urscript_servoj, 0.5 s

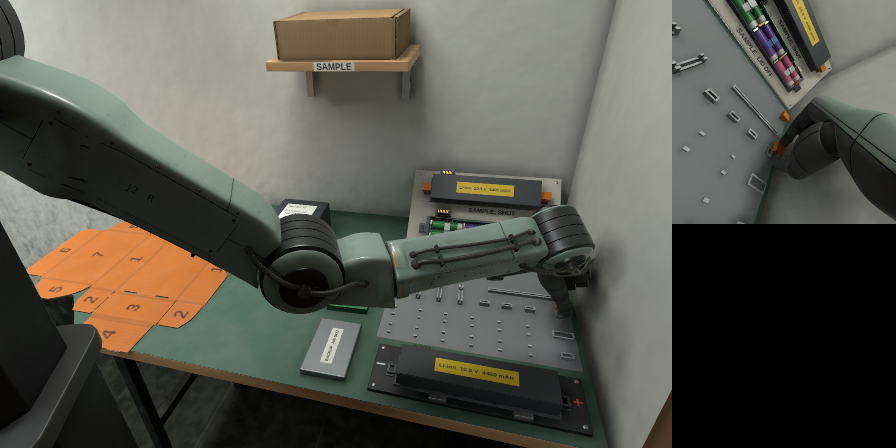R joints 87 40 54 31 -61 -77, 215 -744 33, -9 -35 -93, 92 -40 6, 3, tips 20 40 148, 21 73 150, 8 52 82, -13 48 73. Torso joints 633. Base. Camera -344 -315 578, 86 -4 -51, -9 -99 -6
servoj([1.5142, 0.6968, 0.9462, 0.5387, -1.0596, -1.3450])
rq_move(247)
set_thumb([0.020, 0.040, 0.148])
set_index([0.021, 0.073, 0.150])
set_middle([0.008, 0.052, 0.082])
set_ring([-0.013, 0.048, 0.073])
set_torso([0.633])
set_base([0.000, 0.000, 0.0000])

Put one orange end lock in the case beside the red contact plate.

servoj([1.6010, 0.6163, 1.2118, 0.5438, -1.2635, -1.3210])
rq_move(255)
set_thumb([0.021, 0.047, 0.147])
set_index([0.021, 0.067, 0.149])
set_middle([0.008, 0.053, 0.079])
set_ring([-0.013, 0.050, 0.070])
